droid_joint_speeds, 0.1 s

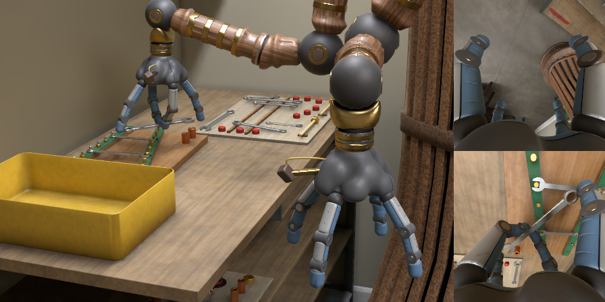R joints -27 5 71 106 -4 -105 40, 449 -541 104, 4 -2 -100, 10 -99 2, 6, tips 0 -12 178, 121 0 174, 0 14 179, -115 0 177. L joints -70 37 113 114 -33 -96 64, 477 328 105, 0 0 -100, 44 -90 0, 195, tips 0 110 179, 110 0 179, 0 -110 179, -110 0 179. Torso joints 590. Base. Camera 1157 1236 653, -43 -85 -32, -89 46 -2

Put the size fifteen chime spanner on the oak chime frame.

[0.00, 0.38, 0.00, -0.22, -0.38, 0.13, 0.62, 1.00, 0.000, 0.000, 0.000, 0.000, 0.000, 0.000, 0.000, 0.000, 0.000, 0.000, 0.000, 0.000, -0.01, 0.00, 0.01, -0.01, 0.00, 0.01, 0.00, 0.00, 0.000, 0.000, 0.000, 0.000, 0.000, 0.000, 0.000, 0.000, 0.000, 0.000, 0.000, 0.000, 0.005, 0.000, 0.000, 0.00]
